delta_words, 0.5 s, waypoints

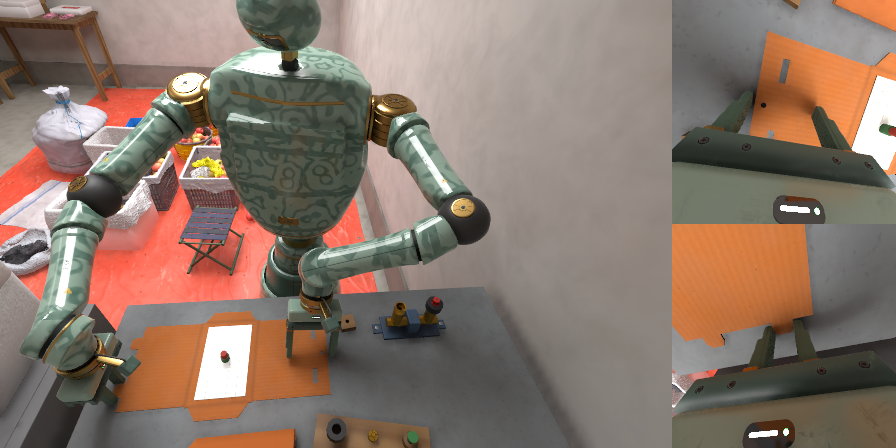R -400 697 247, 0 100 -1, 11 -1 -99, 27. L -14 689 334, -5 92 -38, -99 -10 -11, 84. Base. Camera 709, 4 67 74, 100 -6 0

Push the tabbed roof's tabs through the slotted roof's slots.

R up 9 tipnear 3 close 5 L down 1 near 1 tipaway 0 close 1 B500500500
